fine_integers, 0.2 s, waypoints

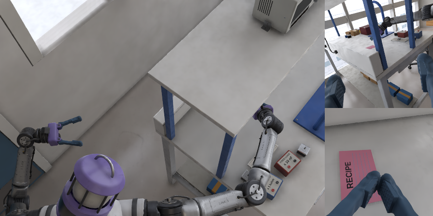R 592 -684 73, 84 13 -52, 14 -99 -2, 0. L 432 91 238, 8 -99 -7, -100 -9 3, 100. Camera -209 -289 1549, 48 2 -88, -6 -100 -6
59239,-68361,7343,-26676,-1735,-14907,0,43223,9112,23756,13381,-11966,12162,10000

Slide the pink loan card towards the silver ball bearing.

62240,-68144,5529,-27718,-20,-14682,39,43182,9146,23769,13366,-11965,12165,10000
